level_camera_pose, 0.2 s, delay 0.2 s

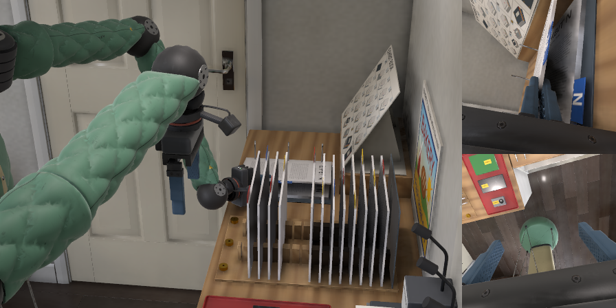R -90 594 1034, 0 100 0, -15 0 -99, 110. L 82 1027 1838, 76 14 64, -3 98 -18, 4. Base. Camera 1081, -1 46 89, 100 2 0
R478648508500600500485500401110 L520757709576514564497598482004 B500500500

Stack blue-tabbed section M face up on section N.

R477648509 L520757710576513564498598482051
